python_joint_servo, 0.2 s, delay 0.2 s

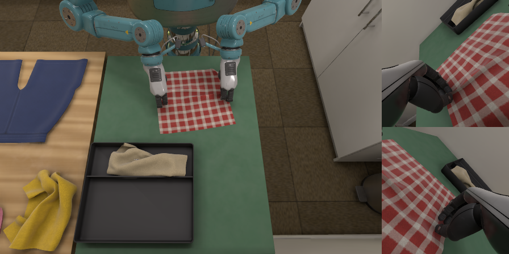R joints 15 24 -50 121 -10 -84 54, 389 -100 16, 2 0 -100, 100 1 2, 9, tips 15 36 124, 21 59 125, 4 60 125. L joints 13 25 -48 122 -11 -83 54, 387 112 14, 2 0 -100, -100 -1 -2, 0, tips 16 -45 120, 20 -58 123, 4 -58 122. Torso joints 289. Base. Camera 782 -47 699, -38 4 -93, 10 100 1
right.servo_j([0.270, 0.423, -0.881, 2.119, -0.169, -1.460, 0.948])
right.gripper.move(0.009)
right.move_thumb(0.015, 0.036, 0.124)
right.move_index(0.021, 0.059, 0.125)
right.move_middle(0.004, 0.060, 0.125)
left.servo_j([0.227, 0.431, -0.841, 2.135, -0.186, -1.453, 0.942])
left.gripper.move(0.000)
left.move_thumb(0.016, -0.045, 0.120)
left.move_index(0.020, -0.058, 0.123)
left.move_middle(0.004, -0.058, 0.122)
torso.move(0.289)
base.move(0.000, 0.000, 0.000)

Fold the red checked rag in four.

right.gripper.move(0.000)
right.move_thumb(0.018, 0.061, 0.114)
right.move_index(0.020, 0.042, 0.118)
right.move_middle(0.004, 0.051, 0.121)
left.servo_j([0.228, 0.431, -0.840, 2.138, -0.185, -1.456, 0.941])
left.move_thumb(0.018, -0.059, 0.115)
left.move_index(0.020, -0.045, 0.120)
left.move_middle(0.004, -0.054, 0.122)
